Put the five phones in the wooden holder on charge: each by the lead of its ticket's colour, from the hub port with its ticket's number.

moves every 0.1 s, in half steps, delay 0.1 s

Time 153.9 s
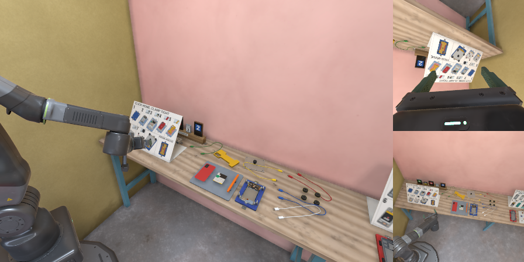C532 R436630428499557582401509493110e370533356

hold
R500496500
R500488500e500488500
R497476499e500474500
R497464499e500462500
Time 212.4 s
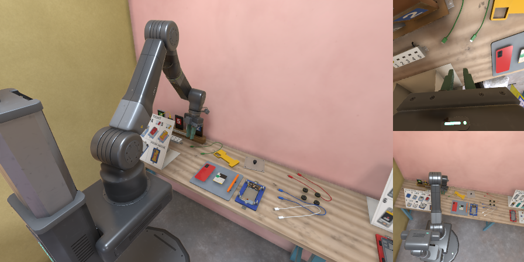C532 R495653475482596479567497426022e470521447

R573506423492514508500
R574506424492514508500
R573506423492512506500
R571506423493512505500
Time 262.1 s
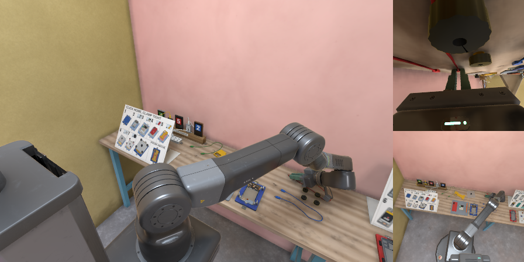C532 R623677431454557568417500444009e579585370

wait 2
R496498502499500498500
R499492498498498496500
R504480494499498494500
R509468490499496494500
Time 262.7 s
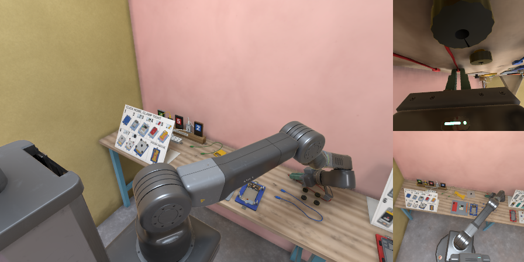C532 R624676431455558568417502444009e579583370

R512458486499494492500
R513452486499492487500
R515442485498492486500
R517432484497490484500
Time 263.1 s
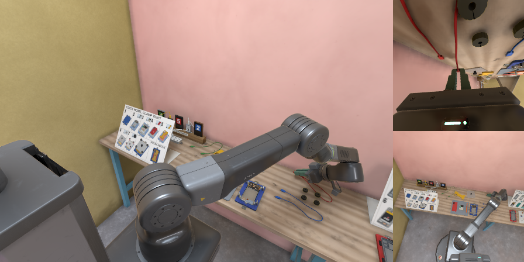C532 R627667428456562565420507440009e578577369

R519420483498488481500
R518412481498488479500
R516404482497486477500
R515398485497486477500
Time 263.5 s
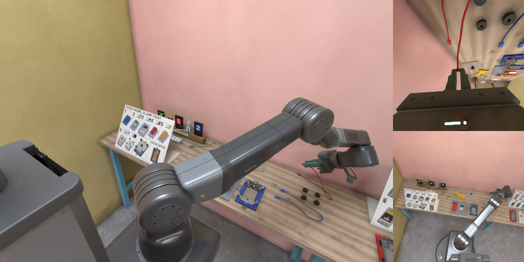C532 R631650424461569561428517433009e576564368

R510396489497486477500
R504394494498484475500
R496394500498484475500
R490396502496484476500
